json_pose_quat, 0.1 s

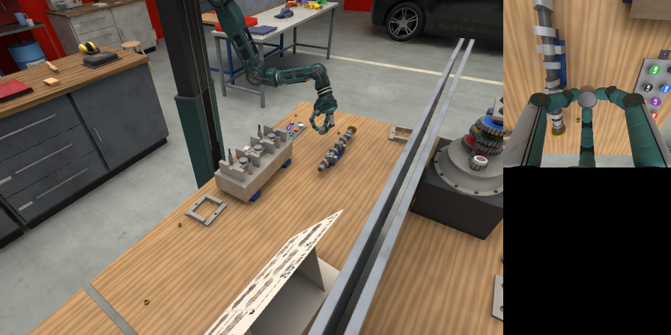R 524 -58 118, 0 0 -100, -69 72 0, 27, tips 0 -21 152, 20 11 152, -19 11 152. Base. Camera 565 -1149 799, -26 72 -65, 95 29 -6
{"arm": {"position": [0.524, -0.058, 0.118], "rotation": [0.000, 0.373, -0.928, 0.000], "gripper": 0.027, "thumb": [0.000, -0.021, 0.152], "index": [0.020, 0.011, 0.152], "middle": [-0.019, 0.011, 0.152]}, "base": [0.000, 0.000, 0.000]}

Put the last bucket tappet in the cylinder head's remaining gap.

{"arm": {"position": [0.523, -0.058, 0.119], "rotation": [-0.001, 0.373, -0.928, 0.000], "gripper": 0.013, "thumb": [0.000, -0.011, 0.148], "index": [0.007, 0.004, 0.146], "middle": [-0.006, 0.004, 0.146]}, "base": [-0.060, 0.000, 0.001]}
